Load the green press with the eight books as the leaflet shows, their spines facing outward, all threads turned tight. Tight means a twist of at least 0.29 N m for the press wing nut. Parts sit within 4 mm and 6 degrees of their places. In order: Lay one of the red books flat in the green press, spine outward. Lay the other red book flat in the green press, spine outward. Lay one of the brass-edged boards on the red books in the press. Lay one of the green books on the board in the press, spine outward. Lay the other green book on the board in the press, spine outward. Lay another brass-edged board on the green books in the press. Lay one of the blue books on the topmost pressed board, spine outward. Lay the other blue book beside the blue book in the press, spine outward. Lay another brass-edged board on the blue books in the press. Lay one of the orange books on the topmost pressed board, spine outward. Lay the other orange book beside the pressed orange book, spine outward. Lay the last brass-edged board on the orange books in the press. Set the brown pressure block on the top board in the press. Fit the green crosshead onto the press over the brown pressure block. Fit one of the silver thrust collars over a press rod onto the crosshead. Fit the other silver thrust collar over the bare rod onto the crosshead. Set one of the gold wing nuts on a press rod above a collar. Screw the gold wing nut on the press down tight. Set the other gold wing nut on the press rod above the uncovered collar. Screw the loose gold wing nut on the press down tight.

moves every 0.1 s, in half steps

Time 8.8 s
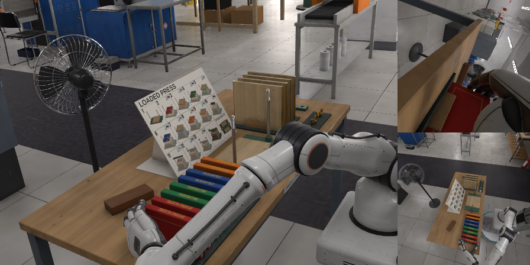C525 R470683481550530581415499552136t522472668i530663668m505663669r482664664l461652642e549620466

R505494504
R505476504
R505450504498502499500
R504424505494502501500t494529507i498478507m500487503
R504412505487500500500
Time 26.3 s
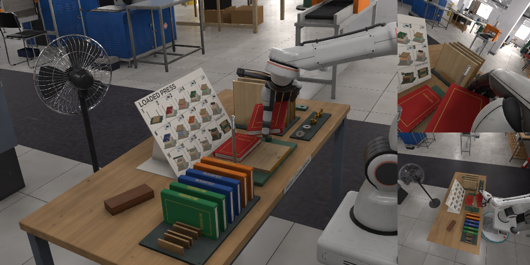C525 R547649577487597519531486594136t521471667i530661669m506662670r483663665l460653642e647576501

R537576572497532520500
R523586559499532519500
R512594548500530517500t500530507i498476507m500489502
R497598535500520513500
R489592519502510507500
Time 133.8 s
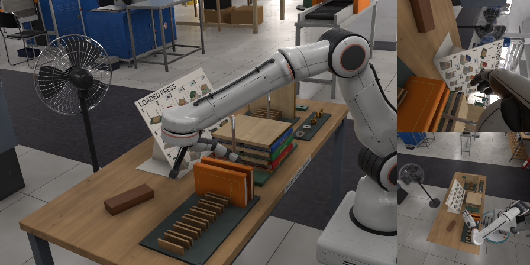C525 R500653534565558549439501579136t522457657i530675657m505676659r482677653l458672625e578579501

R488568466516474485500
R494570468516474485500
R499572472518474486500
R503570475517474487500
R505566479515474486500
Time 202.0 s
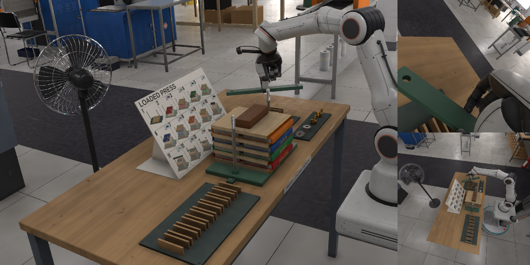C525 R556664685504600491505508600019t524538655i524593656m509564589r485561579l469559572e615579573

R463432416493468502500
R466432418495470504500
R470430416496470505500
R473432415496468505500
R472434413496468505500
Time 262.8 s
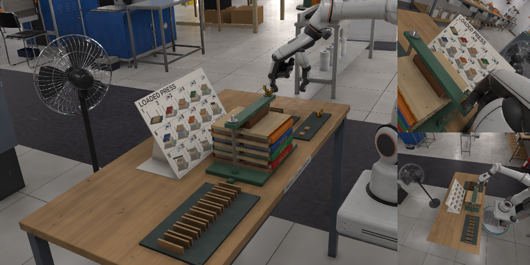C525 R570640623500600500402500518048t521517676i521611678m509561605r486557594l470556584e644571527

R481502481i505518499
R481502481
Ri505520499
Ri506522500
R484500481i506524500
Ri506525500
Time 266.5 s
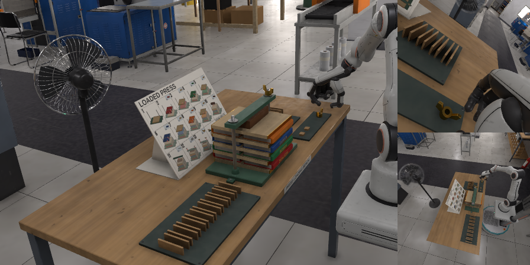C525 R622689688500600499421500561022t524536655i524598656m509561605r486557594l470556584e642579579

hold
hold
R498498499
R497498498
R497498498
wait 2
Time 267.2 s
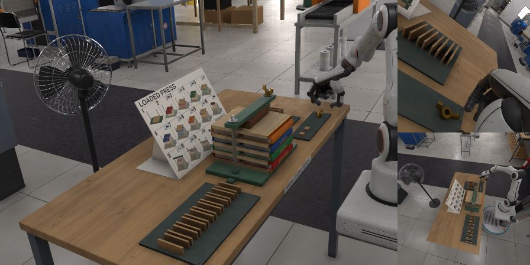C525 R622688688500600500421500561022t524536655i524598656m509561605r486557594l470556584e641578579

R487502491
R473506483
R467510481
R470514483
R482520487
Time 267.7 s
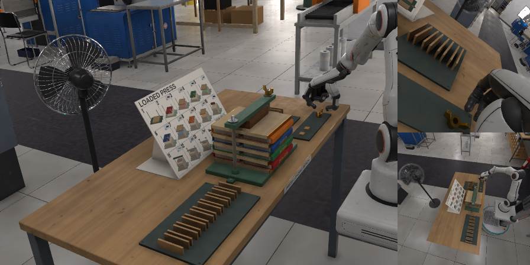C525 R616691684501600500421501561022t524536655i524598656m509561605r486557594l470556584e640577577

R490524493
R498526496
R500524497
R501514498
R500504500
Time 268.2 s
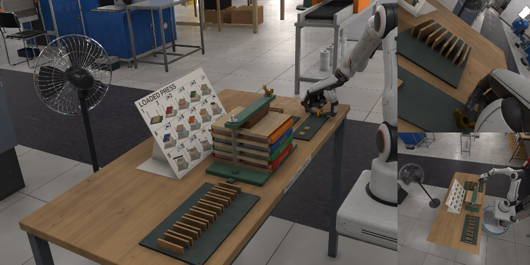C525 R614697684500600500421501561022t524536655i524598656m509561605r486557594l470556584e639578579

hold
hold
Rt501505500i501494500
Rt501511500i502489500
Rt501511500i502488500
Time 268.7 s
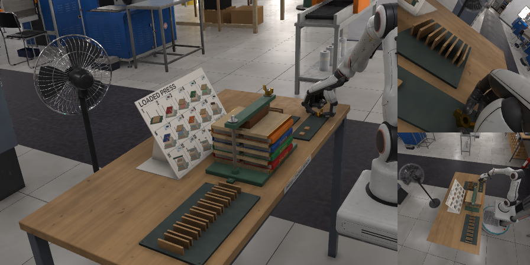C525 R614697684500600500421500561011t524543655i525590657m509561605r486557594l470556584e639578579

Rt500508500i501489500
Rt499493500i499500500
Rt500496498i500498498m500500499r500500498
Rt500501497i501495496m500500496r500500496l501500496
Rt501510497i502489496m500499495r500500496
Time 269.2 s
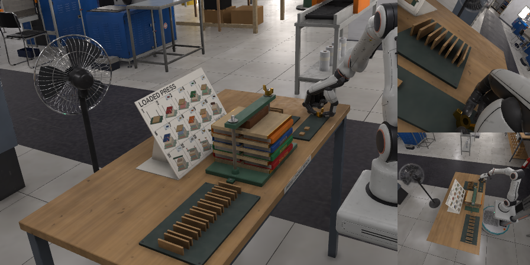C525 R614697684500600500421500561009t524542654i526584655m509562602r486557591l470556582e639578579

Rm500500495r500500496l501501496
Rm500500495r500500496l501501496
Rt501508497i501492497m500500496r500500496
Rm500500496r500501496l500501497
Rm500500496r500501496l500501497
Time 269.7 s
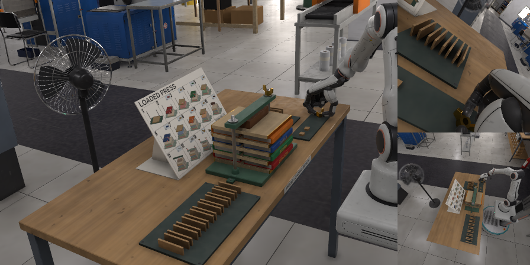C525 R614697684500600500421500561007t525544654i526583656m509561596r486557586l470557577e639578579

Rm500500496r500501496l500501497
Rm500501496r499501496l500501497
hold
Rm500502498r499502498l500501498
R500502497
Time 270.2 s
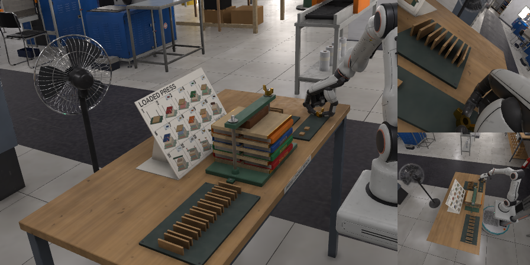C525 R614697684500600500421500561008t525544654i526583656m509563590r486559581l469559573e639578579

hold
Rm500501499r500502499
hold
hold
R499476492
R493450482
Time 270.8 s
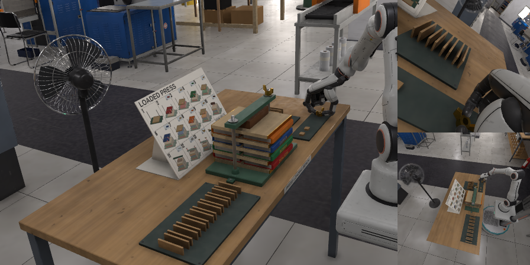C525 R614694683500600500421500561008t525544654i525583656m509564589r486561580l469559572e639578578

R480432460
R466432435
R459434420
R456438418
R454440417
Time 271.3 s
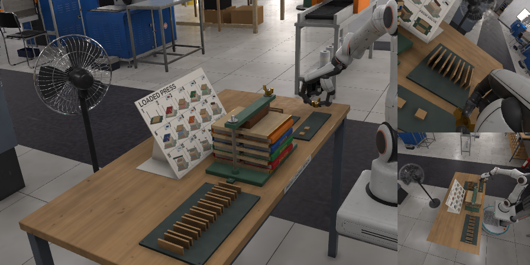C525 R605677665500600501421500562008t525544654i525583656m509564589r486561580l469559572e637571556

R453442418497498500500
R452442417496496499500
R450444419494494498500
R449444420495494496500
R446444421495494496500i502491496
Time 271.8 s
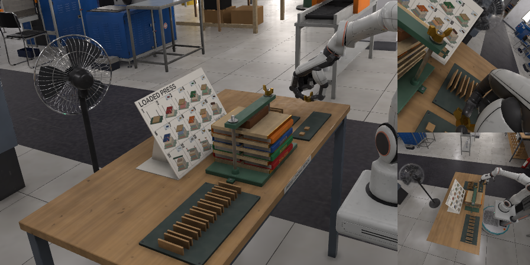C525 R591662643503600500419502559008t525544654i525583656m509564589r486561580l469559572e639570532

R445444422494494498500
R444444424496492499500
R441446425497492500500
R439448425497492500500
R434448424496492502500
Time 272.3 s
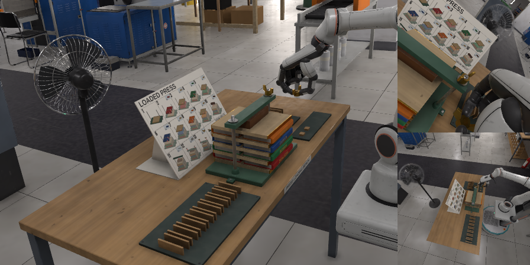C525 R576647622504600499416504553008t525544654i526583656m509564589r486561580l469559572e648573518

R432450427498492503500
R429454428499492504500
R428462429498492506500
R423466429500492507500
R421470432501492506500
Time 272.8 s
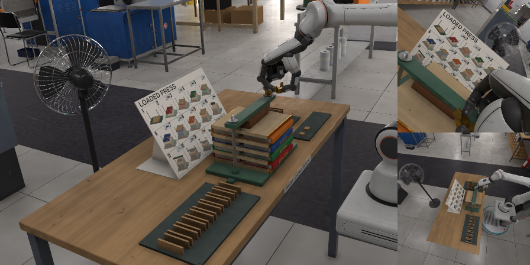C525 R556637603501600501412501548008t525544654i526583656m509564589r486561580l469559572e659575518

R418478432
R414484434498498503500
R413494436
R413500436
R412510438
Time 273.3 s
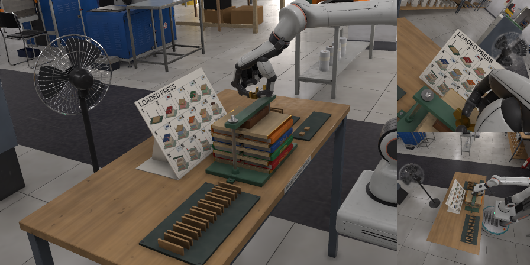C525 R533634585501600501411501546008t525544654i526583656m509564589r486561580l469559572e659573530

R418518442
R436526455
R459526472
R481516489
hold
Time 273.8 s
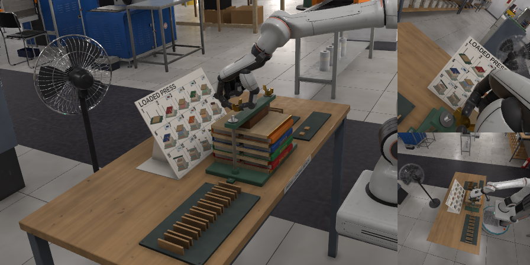C525 R520640577501600501411501546008t525544654i526583656m509564589r486561580l469559572e651571537

hold
hold
hold
Rt500507498i501491495
hold
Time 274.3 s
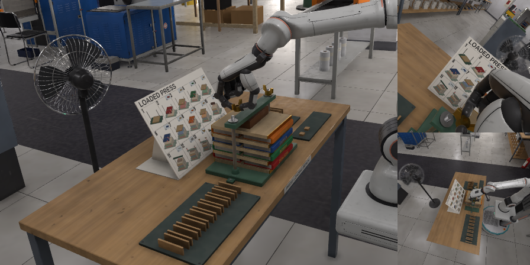C525 R520640577500600500411500546008t525544654i526583656m509564589r486561580l469559572e651571537

R503498502
hold
hold
hold
R492500491502500504500
R481502481504500505500
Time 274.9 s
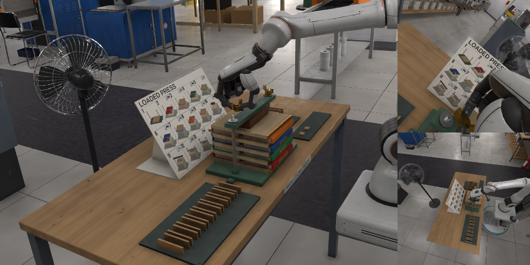C525 R520640577500600500411500546008t525544654i526583656m509564589r486561580l469559572e651571537

R481504479506500505500
R485506484505500504500
R491508488502498504500
R498510496
R503514500
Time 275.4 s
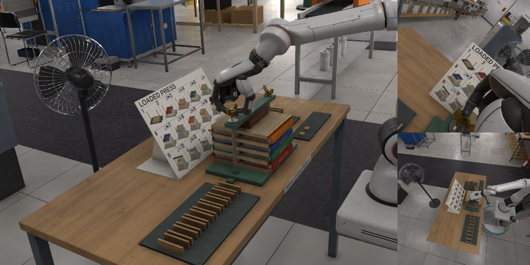C525 R516642573496600504411495545008t525544654i526583656m509564589r486561580l469559572e651571538

R502516501
R502518501500502500500
R502512501500506500500
R502508501500514500500
R502504501500522500500
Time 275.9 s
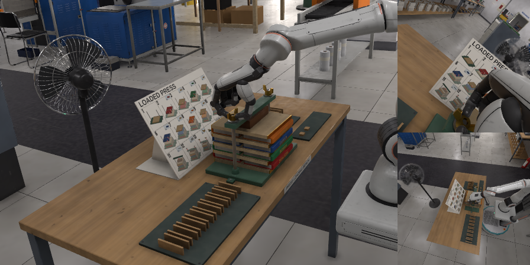C525 R516646573496600504413495548009t525543654i526582656m509564589r486561580l469559572e650570538

R502502501500528500500
R503502502500532500500
R503502502500534500500
R502502501500534500500
R502502501501528498500
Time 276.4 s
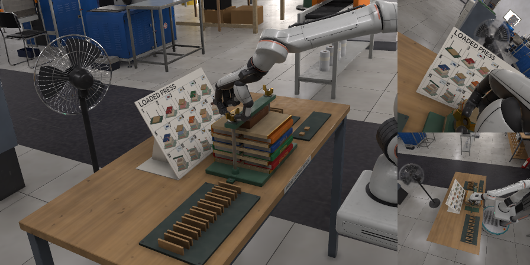C525 R516646573497600505432494573009t524543654i526582656m509564589r486561580l469559572e647570540

R502502501501520498500
hold
R502502501500504500500
hold
hold
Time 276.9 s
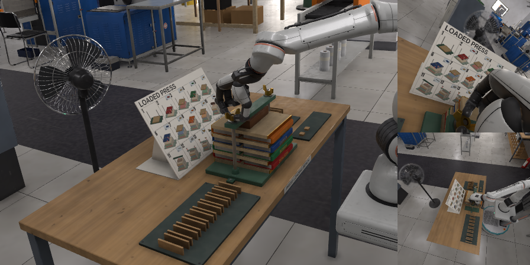C525 R516646573497600505439494579009t524543654i526582656m509564589r486561580l469559572e645570540

Rt501506499i501493497
R502500501500500497500t500502500i500498499
R503500500t500499500i500501500
R506498499t500499500i500501500
R508492496497500500500t500498500i500502500
R510486493t500497500
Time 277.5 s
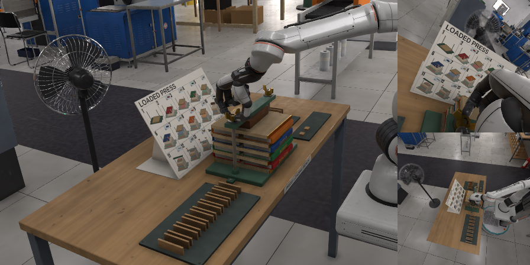C525 R516645572498600505439495579012t523542654i525586657m509564589r486561580l469559572e645570540

R512480491496502499500t500494500i499506499m500499502r500499502l500499502
R512478487t499490501i498512498m500499508r500496504
R512478487497500498500t496488510i497518503m500499508r500497509l501497507
R511480488497500498500t497487518i496523516m500500509r500500506l501498505
R509484494t499485520i498517521m499499508r500500505l501497505
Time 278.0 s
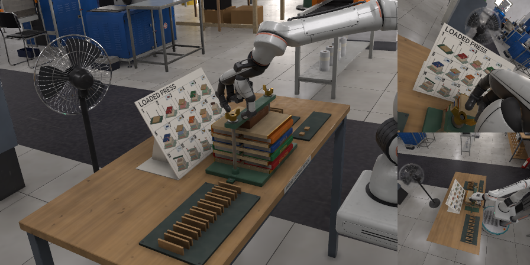C525 R519640569500600502439498580037t520527664i521608663m509563598r486557587l469556578e647570540

R508488496t503490512i500507514m499499507r500500503l501498504
R513494502498500499500t501496505r500500503
R521498505498498499500i500498501m500500502r500500503l501500503
R534500505498494499500t501500500r500500503
R542500496500494500500t500499500l500501502
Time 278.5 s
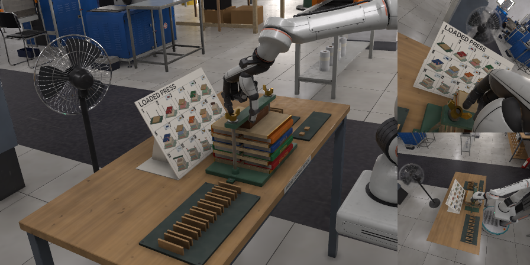C525 R523639569500600501439500579049t521518677i521616678m508562605r486557592l470554583e652571540

R543498479500492500500r500500502
R534500460500492500500t499500500l500501501
R511500451500492500500i501497500
R490500450498492499500i501495500
R465500467498490499500i501494500
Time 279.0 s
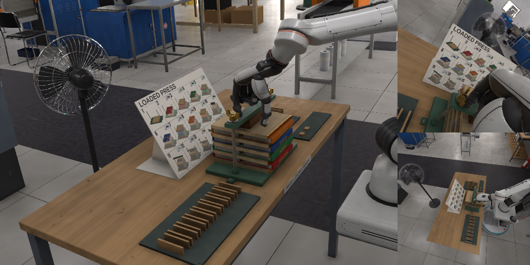C525 R529639559500600501433499574050t521518677i520617678m509562605r486557594l470555584e659572542

R449500485498490499500
R448500509498490499500i502497501
R458502534498490499500
R478500553499490502500i501503501
R501498560499490502500i501504500
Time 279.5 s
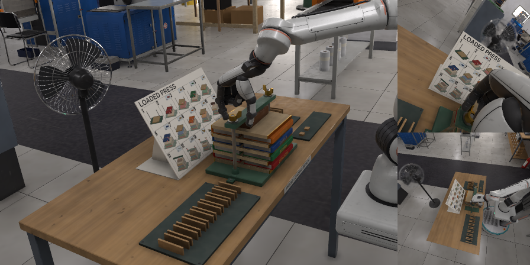C525 R519640561501600501427500568047t521518677i522610679m509562605r486557594l470556585e649570540

R528498553500492503500i500505500
R548498540500494503500i499505499
R559498518500492503500
R558500493502492501500i498501499
R543500469501494498500
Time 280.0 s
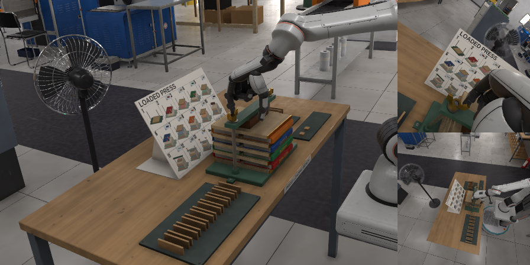C525 R528640570499600500421500562051t521518677i522619678m509562605r486557594l470556585e662573537

R524500453501494498500i499496500
R497500450500492500500i500494500
R475500457498490499500i500493500
R453500476498490499500i502496501
R447500498498490499500i502497501
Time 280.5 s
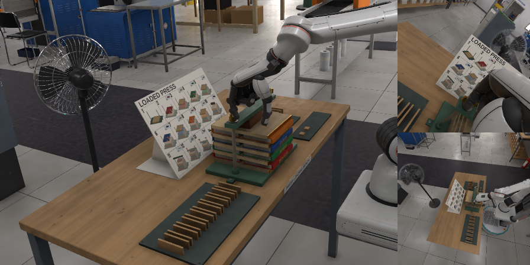C525 R527639559499600501417499556048t521518677i520613678m509562605r486557594l470556585e661573540

R452502524498490499500i502500501
R466500547498490499500i501502500
R492500558499490502500i501504500
R516498559500492503500i500504500
R538498546500492503500i500505500
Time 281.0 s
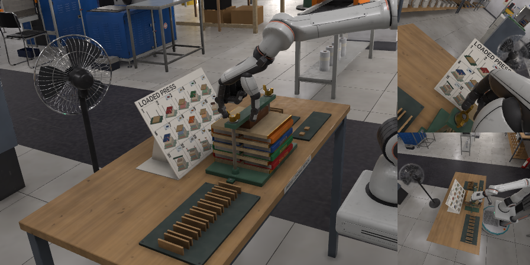C525 R521640569501600501412500547048t522518677i523613678m509562605r486557594l470556585e654571537

R553498529500492503500i499504500
R558498503502494501500
R551498478500494500500i499499500
R532500459501492498500i499496500
R511500451500492497500i499493500
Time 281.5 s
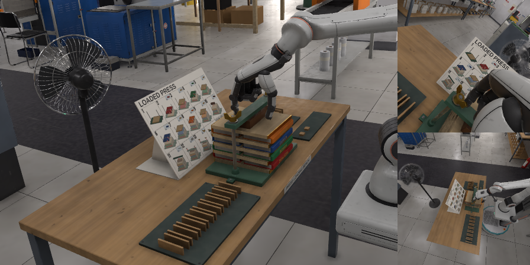C525 R533640570499600501409499541052t521518677i521621678m509562605r486557594l470556585e666575533

R483500455500492497500i500492500
R460500463498490499500i502494500
R449502485498490499500i503496500
R448502509498490499500
R458502536497490500500i502503500
